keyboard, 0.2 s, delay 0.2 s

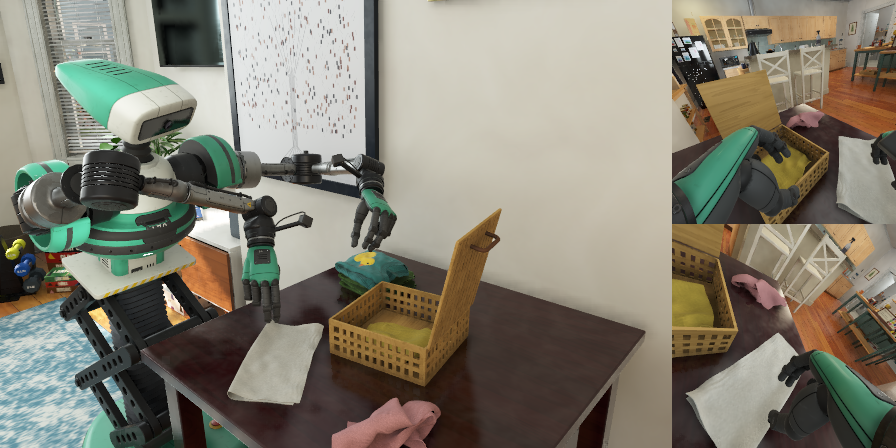R -152 528 1007, 0 100 -1, 13 -1 -99, 42, tips 15 19 124, 23 75 125, 6 75 125, -10 40 66, -21 39 60. L 47 421 1118, -36 84 -41, -52 18 83, 40, tips 15 -19 124, 24 -74 125, 6 -74 125, -10 -40 66, -21 -39 60. Camera 1352, -1 32 95, 100 3 0

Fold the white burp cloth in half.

R> f5 w14 k1 e5 L> d2 r3 k1 q2 j2 x1
